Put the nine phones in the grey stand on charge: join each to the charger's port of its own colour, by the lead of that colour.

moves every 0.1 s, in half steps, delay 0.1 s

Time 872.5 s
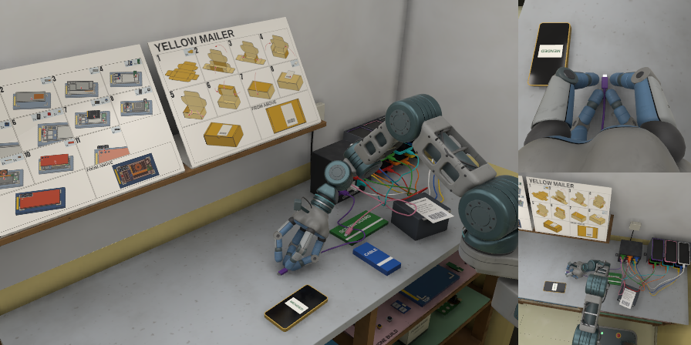C528 R517707516448571452489550586023t500474657i526500657m500516656r483500656e587610522

Rm500501501r500500501
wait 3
R499502499500502500500
R497504497500506500500
R496506496
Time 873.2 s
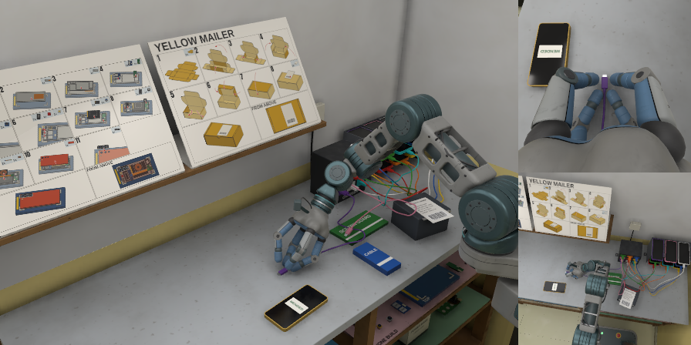C528 R517708516447571453491550586025t500474657i526500657m500518657r482500657e587610522

R495506494
R495508497m500501501r499500501
R496510496m500502502r497500502
R497510497m500505503r494500503
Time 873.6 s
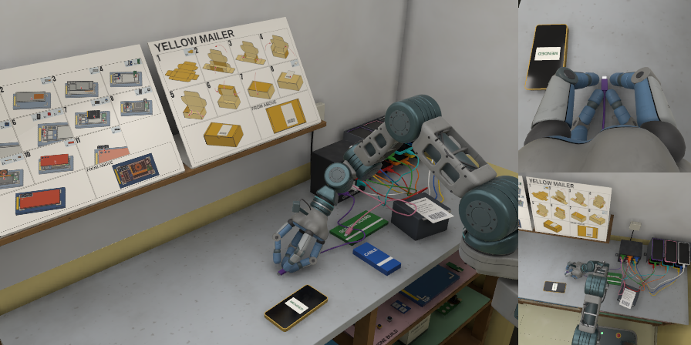C528 R516708515446571454491550586022t500474657i526500657m500515656r485500656e587611522

R497510497m500508504r491500504
Rm500511505r488500505
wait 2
Rm500486494r514500495
hold
Rm500487495
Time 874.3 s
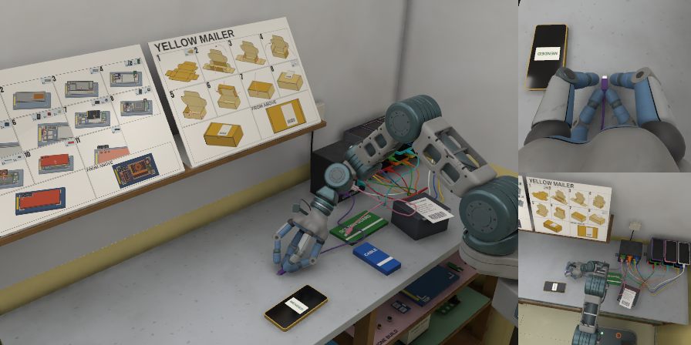C528 R516708515446571454491550586021t500474657i526500657m500514657r486500656e586611522

Rm500494498r505500498
R500504500r504499499
Rm501494498r505499499
hold
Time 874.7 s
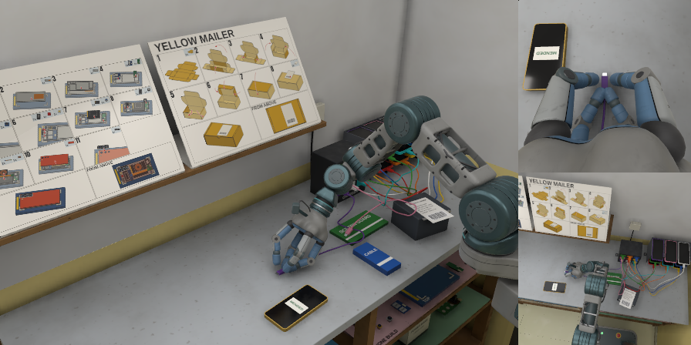C528 R516709515446571454491550586016t500474657i526500657m500509656r491500656e586611522

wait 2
R499502499
R499498499
R499492499
R500488497m500493497r505500498
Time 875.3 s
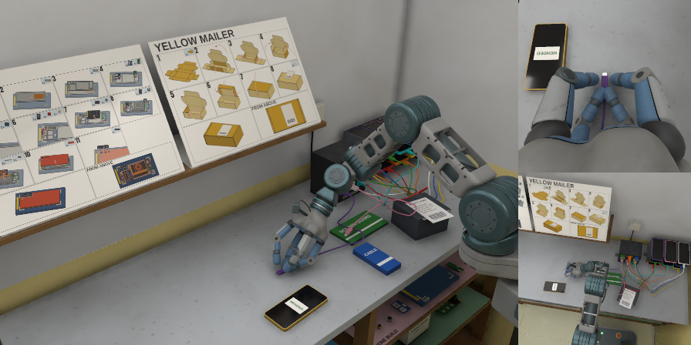C528 R516709515447571454491550586015t500474657i526500657m500509656r492500656e586611522

R501490499m500491496r507500497
R500494500m500490495r509500496
R499496501m500489495r510500496
Rm500489494
